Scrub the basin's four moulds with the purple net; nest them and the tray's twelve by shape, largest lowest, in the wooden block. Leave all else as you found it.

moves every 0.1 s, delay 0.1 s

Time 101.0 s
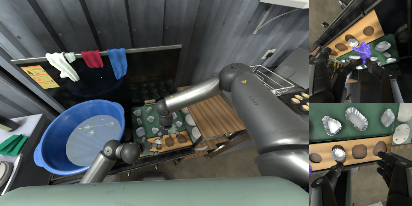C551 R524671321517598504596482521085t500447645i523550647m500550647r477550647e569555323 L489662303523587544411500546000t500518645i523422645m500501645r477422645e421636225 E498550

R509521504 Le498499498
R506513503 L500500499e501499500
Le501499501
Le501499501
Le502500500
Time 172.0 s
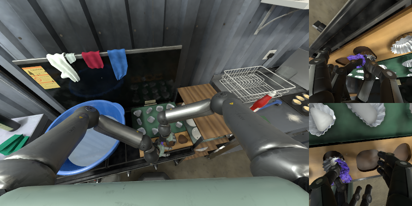C551 R522695319515599503597485520087t500446645i523550647m500551647r477551647e571583317 L509693307523587544412500547000t500518645i523422645m500501645r477423645e427594307 E498550

R481502494 L483500496
R495502497t500499500 L496499499
R513503500t500495500 L512499502
R525503503t500494500 L522500504
R522502502t500495500 L517500502
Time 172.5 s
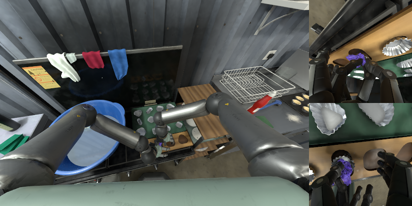C551 R520695318516599503597484520084t500449645i523550647m500551647r477551647e568584317 L508693307524587544412500547000t500518645i523422646m500501645r477423645e426592308 E498550

R508502499 L505499500
R489502496 L489499497
R476502493t500501501 L478500496
R480502494 L482500496
R494502497 L495499499
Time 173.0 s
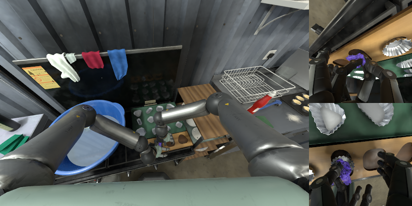C551 R517695317516599503597484520084t500449645i523550647m500551647r477551647e568584317 L505693306524587544412500547000t500518645i523422646m500501645r477423645e425593307 E498550

R513503500 L512500502e510503501
R526503503 L522500504e517507500
R522503502t500497500 L518499503t500484494m500520488
R508503499 L505499501t500485494m500519489
R489502495 L488499497t500486494m500518489
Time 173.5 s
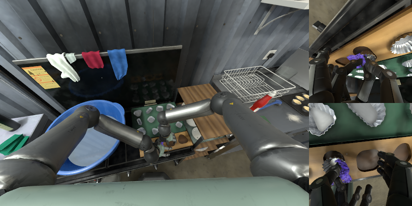C551 R522695319515599503597485520088t500445645i523550647m500551647r477551647e571583317 L510693307523587544412500547000t500518645i523422646m500501645r477423645e427594307 E498550

R476502493t500501501 L478499495
R480502494t500501501 L483500496
R495502497 L496500499
R514503500t500498500 L512500502
R527503503t500496500 L522499504
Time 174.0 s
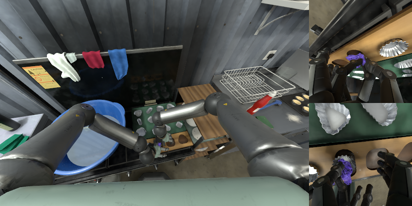C551 R517695317516599503597484520083t500450646i523550647m500551647r477551647e567584317 L505693307524587544412500547000t500518645i523423646m500501645r477423645e425592308 E498550

R523503502 L518499503
R508503500t500499500 L505500501
R489503496 L488500497e495493503
R476503493t500501500 L478499495e488488504
R480502493 L483499496
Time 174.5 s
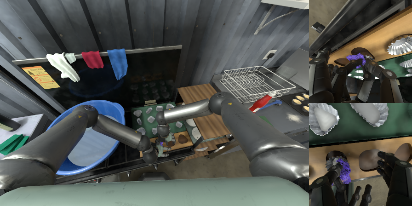C551 R520695318515599503597485520085t500448645i523550647m500551647r477551647e570583317 L507693307524587544412500547000t500518645i523423646m500501645r477423645e426593307 E498550

R494502496t500499500 L495500499
R514503500t500497500 L512500502
R526503503 L522499504
R522502502t500497500 L518499503t500484494m500520488
R508502499t500499500 L505500501t500486494m500518489
